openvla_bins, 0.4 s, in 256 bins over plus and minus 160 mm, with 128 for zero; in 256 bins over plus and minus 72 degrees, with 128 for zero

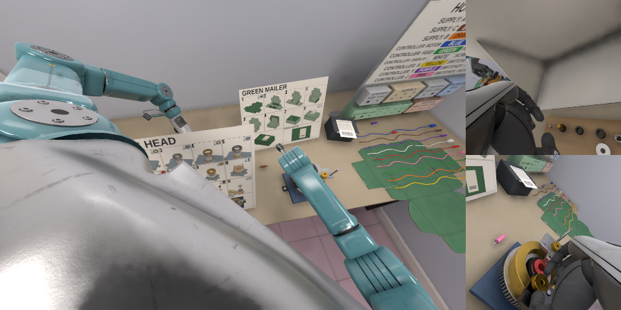R 272 94 614, 0 52 85, 99 -14 8, 16, tips 17 25 107, 17 69 108, 6 44 73. L -201 -54 701, 0 53 85, -75 -56 35, 11, tips 17 -28 107, 18 -66 107, 6 -44 74. Base. Head 39 58. Camera 674, 0 -53 -85

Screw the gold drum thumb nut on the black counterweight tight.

129 127 129 128 93 71 43 128 128 128 128 128 128 128 128 129 128 128 128 128 128 128 31 128 128 128 128 128 128 128 128 128 128 128 128 128 128
